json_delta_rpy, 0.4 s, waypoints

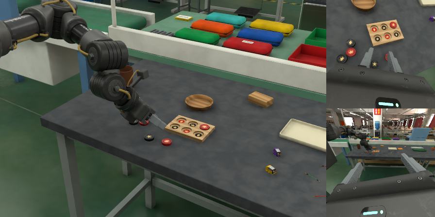R 452 -46 324, -1 100 -7, 97 3 24, 110. L 296 685 58, 33 61 -73, 88 -47 1, 41. Camera 821 -104 641, -47 73 -50, 84 54 0

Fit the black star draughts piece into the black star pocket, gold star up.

{"right": {"position": {"x": 0.1, "y": -0.3, "z": 0.0}}, "left": {"position": {"x": -21.1, "y": -23.6, "z": -12.9}, "rotation": {"roll": -0.3, "pitch": 0.7, "yaw": 1.0}}}
